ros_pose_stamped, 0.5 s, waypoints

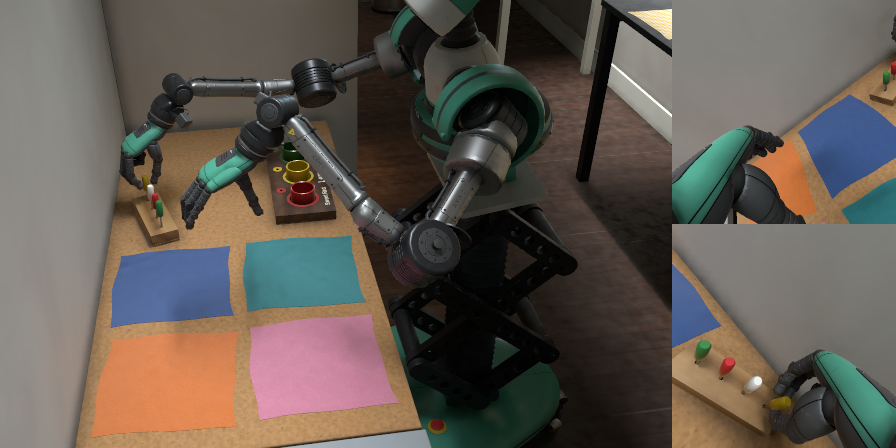R 719 -135 881, 0 -1 -100, 95 30 0, 18, tips 15 30 125, 24 63 125, 7 63 125, -10 40 66, -21 39 60. L 540 254 1026, 0 0 -100, -100 0 0, 96, tips 15 12 123, 21 -106 124, 4 -106 125, -12 -107 122, -28 -104 102. Base. Camera 500 1403 1763, -11 -82 -56, -99 15 -1
right_pose: {position: {x: 0.7195, y: -0.1355, z: 0.8814}, orientation: {x: 0.591, y: 0.807, z: -0.003, w: 0.002}}
right_gripper: {position: 0.0179}
right_thumb: {thumb_x: 0.0154, thumb_y: 0.0300, thumb_z: 0.1246}
right_index: {index_x: 0.0238, index_y: 0.0631, index_z: 0.1255}
right_middle: {middle_x: 0.0067, middle_y: 0.0627, middle_z: 0.1255}
right_ring: {ring_x: -0.0099, ring_y: 0.0400, ring_z: 0.0663}
right_little: {little_x: -0.0215, little_y: 0.0389, little_z: 0.0598}
left_pose: {position: {x: 0.5398, y: 0.2544, z: 1.0265}, orientation: {x: 0.707, y: -0.708, z: 0.000, w: 0.001}}
left_gripper: {position: 0.0960}
left_thumb: {thumb_x: 0.0151, thumb_y: 0.0120, thumb_z: 0.1231}
left_index: {index_x: 0.0211, index_y: -0.1057, index_z: 0.1242}
left_middle: {middle_x: 0.0040, middle_y: -0.1062, middle_z: 0.1253}
left_ring: {ring_x: -0.0125, ring_y: -0.1069, ring_z: 0.1215}
left_little: {little_x: -0.0281, little_y: -0.1045, little_z: 0.1022}
base: {forward: 0.0000, left: 0.0000, turn_left: 0.000}

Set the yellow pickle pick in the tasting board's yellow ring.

right_gripper: {position: 0.0025}
right_thumb: {thumb_x: 0.0150, thumb_y: 0.0357, thumb_z: 0.1248}
right_index: {index_x: 0.0239, index_y: 0.0532, index_z: 0.1255}
right_middle: {middle_x: 0.0067, middle_y: 0.0561, middle_z: 0.1251}
right_ring: {ring_x: -0.0100, ring_y: 0.0400, ring_z: 0.0655}
right_little: {little_x: -0.0215, little_y: 0.0387, little_z: 0.0597}
left_pose: {position: {x: 0.5397, y: 0.2543, z: 1.0265}, orientation: {x: 0.707, y: -0.708, z: 0.000, w: 0.001}}
base: {forward: -0.0001, left: -0.0002, turn_left: 0.000}
